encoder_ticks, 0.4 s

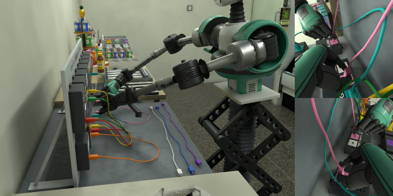R joints 74 58 -97 72 4 23 1, 649 -305 829, 86 -1 -51, 1 100 1, 4, tips 15 33 125, 16 59 126, 7 45 63, -10 43 56, -22 42 51. L joints 81 6 -109 60 -9 -10 29, 652 -131 832, 85 -9 -51, 11 99 0, 4, tips 17 -33 124, 16 -59 126, 7 -45 63, -10 -43 56, -22 -42 51. Torso joints 257. Base. Camera 626 1168 1336, -15 -93 -32, -99 16 -1
2885,2712,939,2866,2090,2314,2061,4,15,33,125,16,59,126,7,45,63,-10,43,56,-22,42,51,2971,2116,802,2735,1950,1939,2379,4,17,-33,124,16,-59,126,7,-45,63,-10,-43,56,-22,-42,51,257,0,0,2048

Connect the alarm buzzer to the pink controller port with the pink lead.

2899,2705,931,2853,2083,2320,2077,0,16,43,122,18,47,122,7,45,63,-10,43,57,-21,42,51,2982,2112,796,2721,1960,1953,2381,0,16,-47,120,18,-45,121,7,-45,63,-10,-42,56,-21,-41,51,257,0,0,2048
